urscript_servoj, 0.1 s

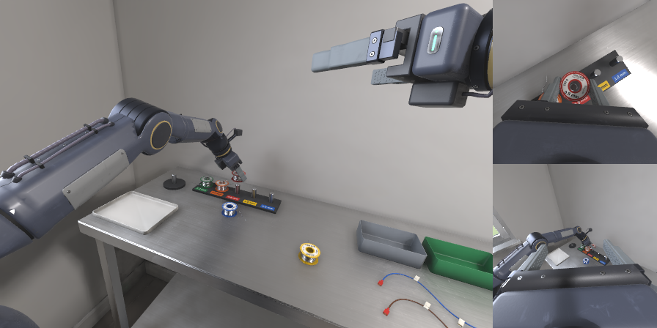R joints -12 -34 -17 117 45 51 107, 344 -207 480, 70 70 -15, 69 -72 -8, 110. L joints -15 75 -33 33 41 52 127, 775 53 94, 42 -38 -82, -67 -74 0, 54. Torso joints 539. Camera 5 -155 468, 90 21 -38, 26 -96 8
servoj([-0.2134, -0.5944, -0.2965, 2.0398, 0.7930, 0.8922, 1.8751]) # right
rq_move(0) # right
servoj([-0.2669, 1.3114, -0.5841, 0.5831, 0.7100, 0.9075, 2.2161]) # left
rq_move(130) # left
set_torso([0.539])

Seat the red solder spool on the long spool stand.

servoj([-0.2601, 1.3252, -0.5843, 0.5745, 0.7107, 0.8990, 2.2217]) # left
rq_move(153) # left
